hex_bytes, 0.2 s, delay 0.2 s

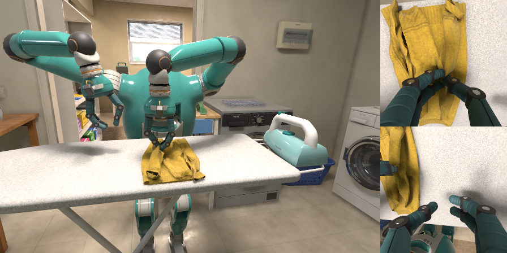R -250 180 647, 23 97 4, -96 23 -16, 20, tips 0 -19 145, 12 18 146, -12 18 146. L -85 230 600, -1 100 0, -100 -1 -8, 0, tips 0 5 146, 12 -6 147, -12 -4 147. Camera 1165, 1 28 96, 100 -2 0

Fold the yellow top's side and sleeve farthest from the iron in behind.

800800800800800800D6D8008008008008008008008008007ED8267D48367FC7D2FFE800800800800800800800800800
